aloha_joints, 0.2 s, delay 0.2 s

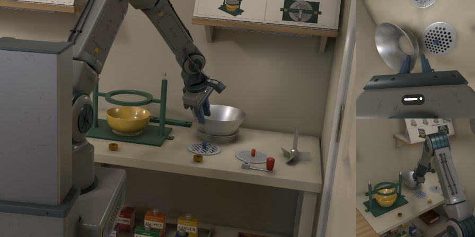R joints 15 37 -18 103 42 16 51, 602 -296 914, 42 -22 -88, -79 39 -48, 26. Torso joints 512. Camera -1149 -338 1468, 95 7 -31, 9 -99 6
[0.262, 0.645, -0.323, 1.801, 0.733, 0.283, 0.896, 0.24, 0.512]

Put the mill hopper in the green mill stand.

[0.291, 0.705, -0.289, 1.758, 0.752, 0.264, 0.882, 0.24, 0.512]
